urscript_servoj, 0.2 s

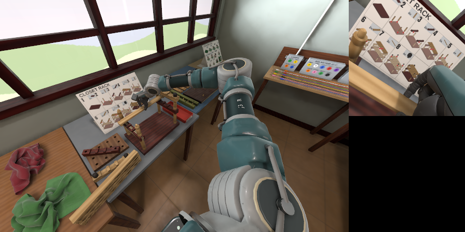R joints 107 58 -122 91 74 -37 37, 644 -292 207, 6 1 -100, 99 11 6, 12, tips 15 31 124, 16 70 125, 7 45 63, -10 42 57, -22 41 52. Torso joints 725. Base. Camera 114 -61 669, 53 -48 -70, -67 -74 0
servoj([1.8588, 1.0139, -2.1220, 1.5796, 1.2986, -0.6447, 0.6518])
rq_move(223)
set_thumb([0.015, 0.031, 0.124])
set_index([0.016, 0.070, 0.125])
set_middle([0.007, 0.045, 0.063])
set_ring([-0.010, 0.042, 0.057])
set_little([-0.022, 0.041, 0.052])
set_torso([0.725])
set_base([0.000, 0.000, 0.0000])

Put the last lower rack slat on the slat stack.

servoj([1.8602, 0.9887, -2.1035, 1.6650, 1.1947, -0.6971, 0.8027])
rq_move(255)
set_thumb([0.016, 0.043, 0.120])
set_index([0.017, 0.058, 0.122])
set_little([-0.022, 0.042, 0.051])
set_base([0.000, 0.000, 0.0001])
